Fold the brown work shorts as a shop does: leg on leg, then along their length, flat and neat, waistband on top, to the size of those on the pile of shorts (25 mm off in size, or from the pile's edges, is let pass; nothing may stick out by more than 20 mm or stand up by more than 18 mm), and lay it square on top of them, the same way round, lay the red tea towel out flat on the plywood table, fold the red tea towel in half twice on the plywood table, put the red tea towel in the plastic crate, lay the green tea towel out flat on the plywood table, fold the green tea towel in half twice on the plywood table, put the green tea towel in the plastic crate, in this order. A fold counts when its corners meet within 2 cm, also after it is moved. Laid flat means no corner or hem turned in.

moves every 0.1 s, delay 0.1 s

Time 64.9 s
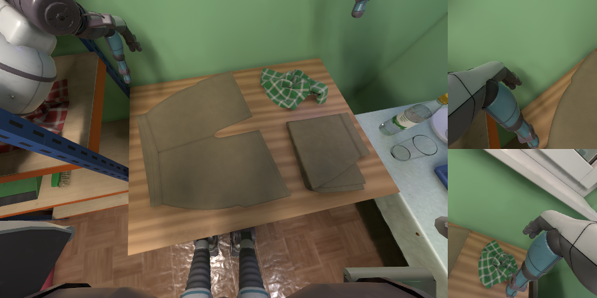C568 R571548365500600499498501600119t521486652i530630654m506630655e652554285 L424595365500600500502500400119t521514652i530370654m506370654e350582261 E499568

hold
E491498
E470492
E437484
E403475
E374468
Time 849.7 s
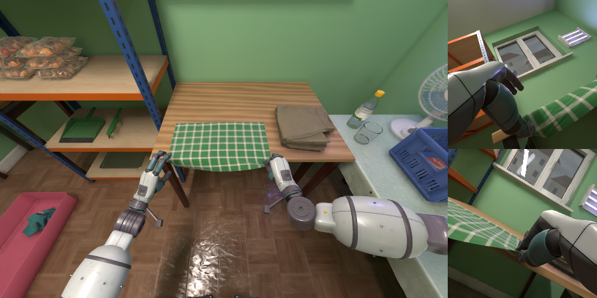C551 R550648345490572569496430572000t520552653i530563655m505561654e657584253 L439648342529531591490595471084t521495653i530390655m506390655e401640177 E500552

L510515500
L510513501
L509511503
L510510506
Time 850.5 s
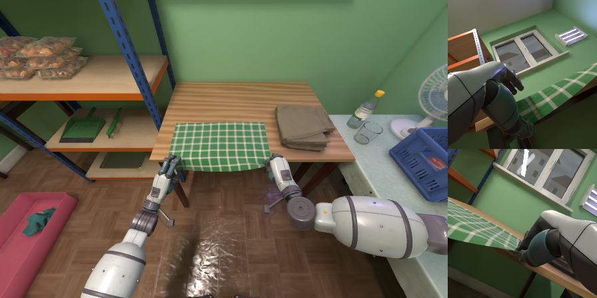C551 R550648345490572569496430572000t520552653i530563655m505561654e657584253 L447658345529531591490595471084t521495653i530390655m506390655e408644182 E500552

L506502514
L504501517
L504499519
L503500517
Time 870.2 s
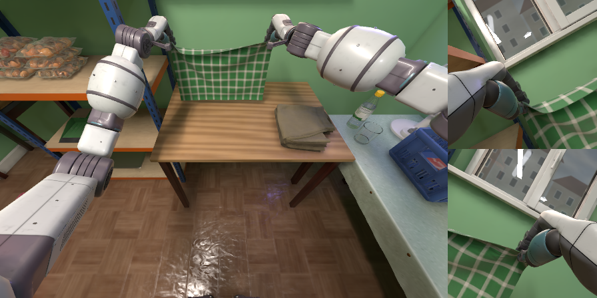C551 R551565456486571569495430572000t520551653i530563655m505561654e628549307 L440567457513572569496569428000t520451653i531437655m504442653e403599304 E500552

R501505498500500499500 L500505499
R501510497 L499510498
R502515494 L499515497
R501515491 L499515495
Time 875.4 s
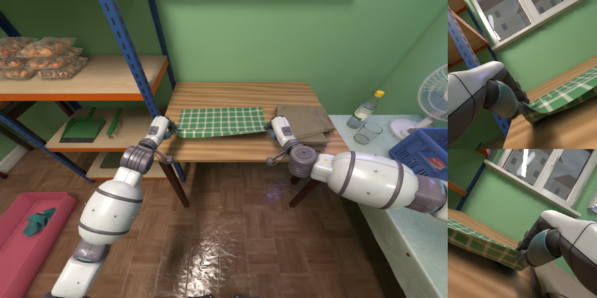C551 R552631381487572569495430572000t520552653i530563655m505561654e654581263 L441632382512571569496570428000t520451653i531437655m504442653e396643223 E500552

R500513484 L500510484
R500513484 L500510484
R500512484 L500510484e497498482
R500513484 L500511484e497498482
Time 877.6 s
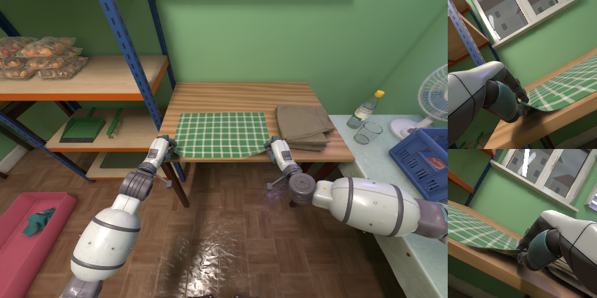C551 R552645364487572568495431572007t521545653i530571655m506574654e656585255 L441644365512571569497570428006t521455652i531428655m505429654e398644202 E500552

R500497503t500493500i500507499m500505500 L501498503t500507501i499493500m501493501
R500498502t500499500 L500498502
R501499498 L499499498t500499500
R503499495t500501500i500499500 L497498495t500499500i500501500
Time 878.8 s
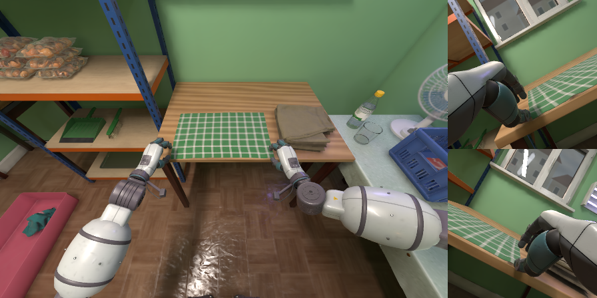C551 R557643354487572569495430572027t522534653i530581654m506582654e660581248 L437643356512571569497570428027t521466653i530418654m506419655e395641193 E500552

R501505477 L498505477
R500505476 L499505477
R500505479 L500505479
R500504484 L500504483
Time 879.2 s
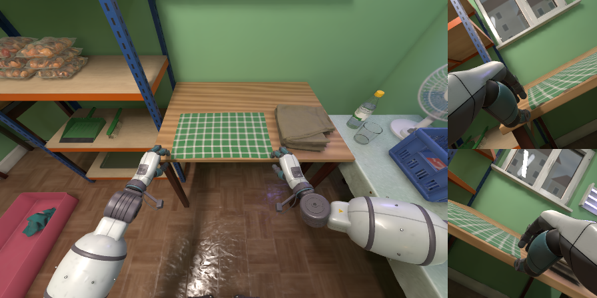C551 R557645345487572568494431572027t522534653i530581654m506582654e662580244 L436645347512571569497570428027t521466653i530419654m506419655e396639184 E500552

R500502491 L500502490500501500500
hold
hold
hold
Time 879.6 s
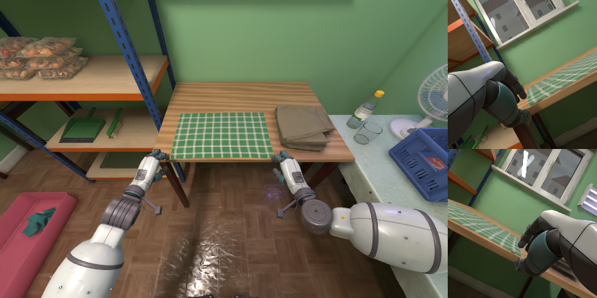C551 R557646342487572569495430572027t522534653i530581654m506582654e662580242 L436646343513571569496570429027t521466653i530419654m506419655e396638178 E500552

hold
hold
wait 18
R499501499502499500500t500498500i500502500m500502500 L501501500501500500500t500502500i500498500m500498500
R499502499504499500500t500494500i500506500m500506500 L503502499503501500500t500505500i500495500m500495500
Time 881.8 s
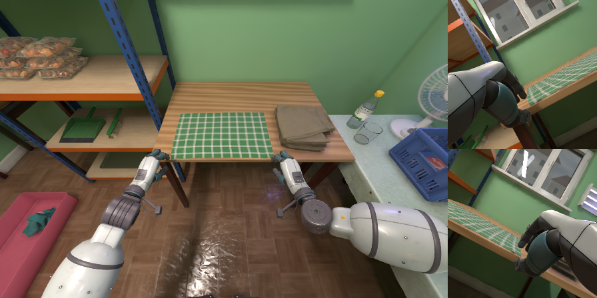C551 R557646342487572569494430572027t522534653i530582654m506582654e662580242 L436646343513571569496570429027t521466653i530418654m506419655e396638179 E500552

R499504500505499501500t500491500i500509500m500509500 L504504499505501500500t500508500i500492500m500492500
R499504500506498501500t500490500i500510500m500510500 L505504499507501500500t500510500i500490500m500490500
R499504501507498501500t500489500i500511500m500510500e497505502 L505504499507502500500t500511500i500489500m500489500
R499504501507498500500t500489500i500511500m500511500 L505505499507502500500t500511500i500489500m500489500
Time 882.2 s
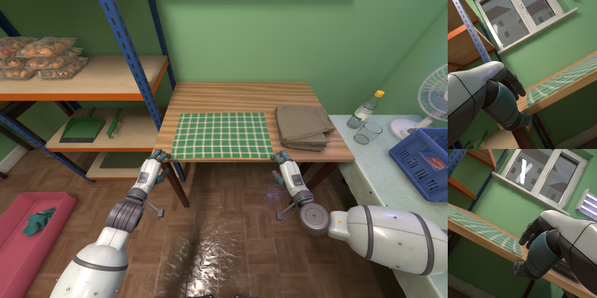C551 R557647342485566573493425566047t521524653i530592655m506592654e661582241 L438647343514566574495575434046t521475653i530408654m506409655e400639176 E500552

R498504501507498500500t500490500i500509500m500509500 L504505499507502499500t500511500i500490500m500490500
R499505501507498501500m500506500 L504506499507502499500
R499505501507498501500 L504504500507502499500
R498505501507498501500 L504505500507502499500
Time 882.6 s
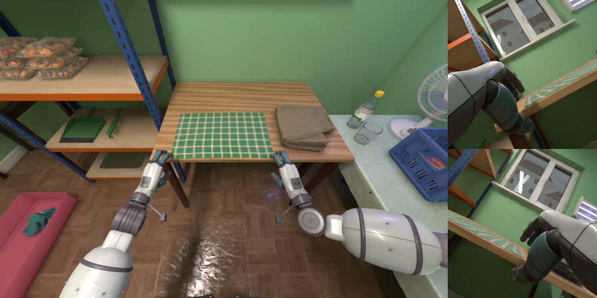C551 R556649343482558579492419558069t521513653i530602655m506603654e660584242 L440649343516558580493581442069t521487653i530397654m506397655e404640174 E500552

R498505502507498500500 L503505500507502500500
R499505502507498500500 L502506500507502500500
R499505503507498501500 L502505501507502499500
R498506502507498501500 L502506501506502499500
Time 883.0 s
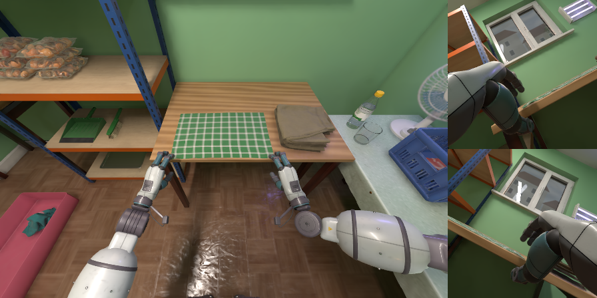C551 R555650343479550584491413549070t521513653i530603655m506603654e658588242 L441650343519550585493587451070t521487653i530397654m506397655e408642174 E500552

R499506503506499500500 L502505502506502500500
R499505503505499500500 L502505503505502500500
R499505506504499501500 L502505505504501500500
R499505508504499501500 L502505508503501500500
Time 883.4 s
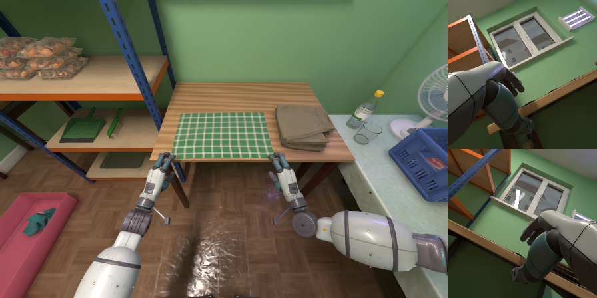C551 R555652345477543587491410542070t521513653i530603655m506603654e656592243 L442652344521543588492590458070t521488653i530397654m506397655e410643175 E500552

R500505511504499500500 L502505510503501500500
R501505512503499500500 L502505511504501500500
R500505512503499500500 L502506512504501499500
R501506512503499500500 L502506512503501499500
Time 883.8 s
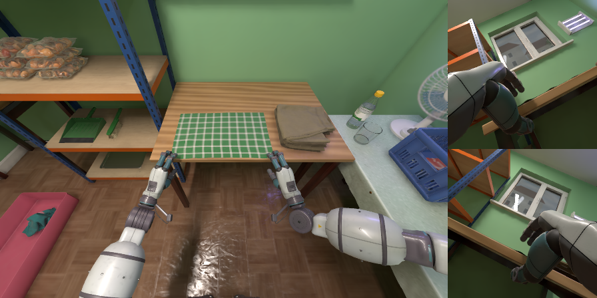C551 R555654349476538589491408537070t521513653i530603655m506603654e654595245 L443654348522538590491592463070t521488653i530397654m506397655e412645180 E500552

R501506512504499500500e494506510 L502506512503501500500
R500506511 L502505511503501500500
R499506511502500500500 L502506510
R500505510 L501505510
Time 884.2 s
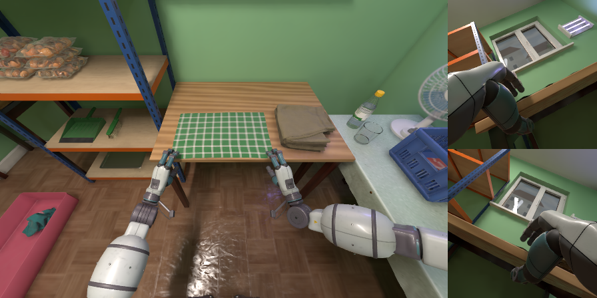C551 R555656354475534590491406533070t521513653i530603655m506603654e651597249 L444656353524534591491594467070t521488653i530397654m506397655e413647185 E500552

R500505509 L501505508
R500505508 L500505507
R500504506 L500504506
R500503504 L500503504
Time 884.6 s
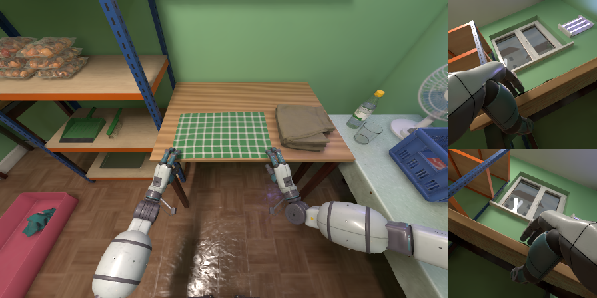C551 R555658358475534591491406532070t521513653i530603655m506603654e649599251 L444658356524534591491594467070t521488653i530397654m506397655e414648189 E500552

R500501502 L500501502
hold
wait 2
L500501500
R500502500 L500503500
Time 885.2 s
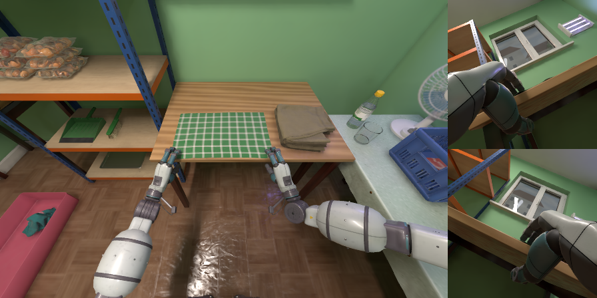C551 R555658358475534591491406532070t521513653i530603655m506603654e649599251 L444658357524534591491594467070t521488653i530397654m506397655e414648190 E500552

R500505500 L500505500
R500506500 L500505500
R500505500 L500505500
R500503500 L500504500
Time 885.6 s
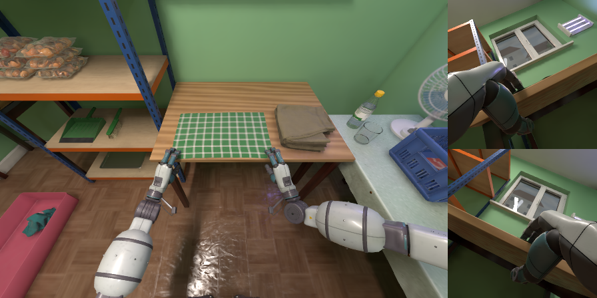C551 R555660358475534591491406532070t521513653i530603655m506603654e648600251 L444660357524534591491594467070t521488653i530397654m506397655e415648190 E500552

R500502500 L500503500
R500502500
Lm500502499
Li500502500
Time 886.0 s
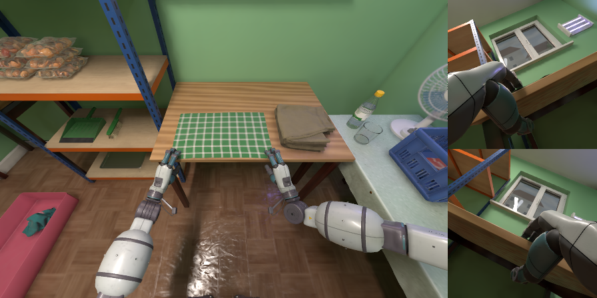C551 R555661359475534591491406532070t521513653i530603655m506604654e648601251 L444661357524534591492594467072t521488653i530396654m506395655e415649191 E500552

hold
Lm500503500
Rm500499500
R500501500 Li500503500
R500501499 L500502499
R500501497m500498500 L500502497m499504500
R500501494 L499502494
R500501492 L499502492
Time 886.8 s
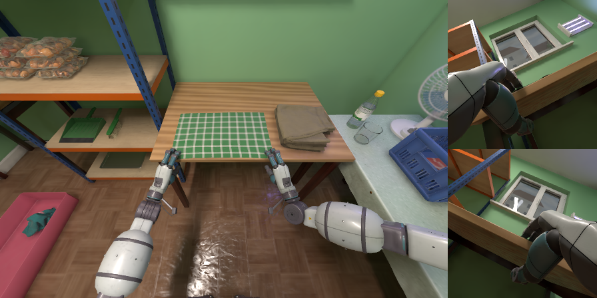C551 R555661358475534591491406532071t521512653i530604655m506605654e648601251 L444661357524534591492594467072t521488653i530396654m506395655e415649190 E500552

R500500490 L499502491i500504500
R501500490i500498500 L499502491m501505499
R501501490m501497500 L499502491
R501501491 L498502491
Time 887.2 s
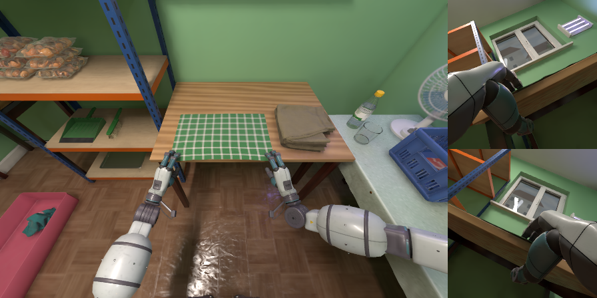C551 R555661354475534591491406532071t521512653i530604655m506605655e649600249 L444661354524534591492594467072t521488653i530396654m505395655e415648187 E500552

R500501491i500498500m500496500 L499502491m500505499
R501501492 L499502492i500504500
R500501493 L499502494
R501501495i500498500m500496499 L499502495
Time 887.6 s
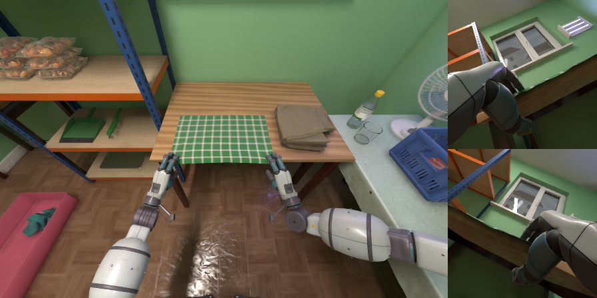C551 R555661351475534591491406532071t521512653i530604655m506604655e650600248 L443661350524534591492594467071t521488653i530396655m506396654e414647184 E500552

R500501497
Ri500498500 Li500504501m500505500
Rm500496499
Li500504500
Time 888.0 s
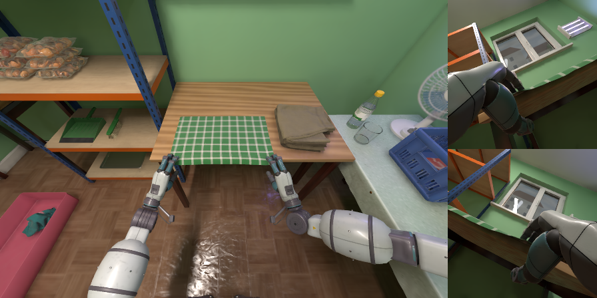C551 R555661349475534591491406532071t521512653i530603655m506604654e650600247 L443660349524534591492594467071t521488653i530397655m506397654e414647183 E500552

hold
Rm500496500
Rt500502500i500497500m500498500 Lt500498500i500501500m500503500
R500499501t500505500i500495500m500499500 L500501500t500495500i500499500m500501500
R500497501t500505500m501500500 L500499500
R500495501t500505500i500495500m500501500 L500497501t500496500m500501500
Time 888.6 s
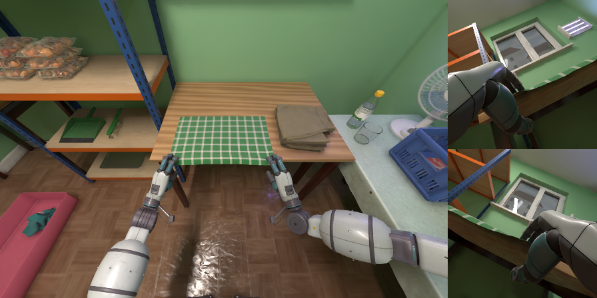C551 R555660349475534591491406532067t521515653i530601655m506603654e650600247 L443660349524534591492594467068t521485653i530397655m506397655e414647183 E500552

R500494501t500504500i500495500m500501500 L501495501t500496500
R500494500t500504500i500495500 L501494500t500496500i500499500
R500496498t500503500i500495500 L501495498t500496500
R500497497t500503500i500495500 L500497497t500497500
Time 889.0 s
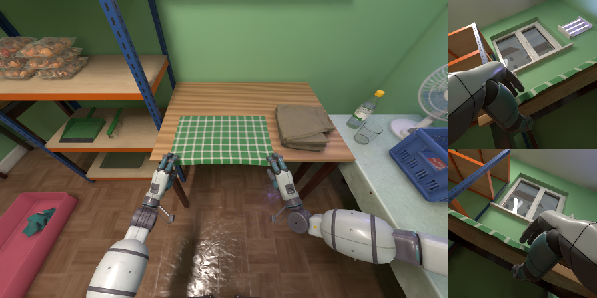C551 R555658349475534591491406532059t522520653i530595655m506604654e651598246 L443658349524534591491594467063t521480653i530396655m506398655e414646182 E500552

R500497497t500503500i500495500 L500497496t500497500
R500496498t500503500i500495500 L500497497t500497500
R500497498t500503500i500495500 L500497497t500497500
R499497498t500503500i500495500 L500497497t500497500
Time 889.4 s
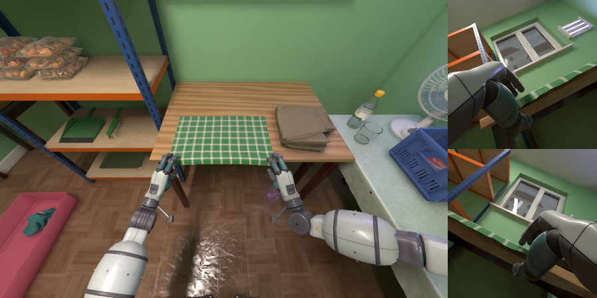C551 R555657348475534591491406532052t522524653i530589655m506604654e652598246 L443657348524534591491594467060t521477653i530396655m506398655e414646181 E500552

R499497497t499503500i500494500 L500497497t500497500
R499496498t499503500i500494500 L500496499t500497500
R500497500t500504500i500494500 L500497500
R500497502t500504500i500494500 L501497501t500498500
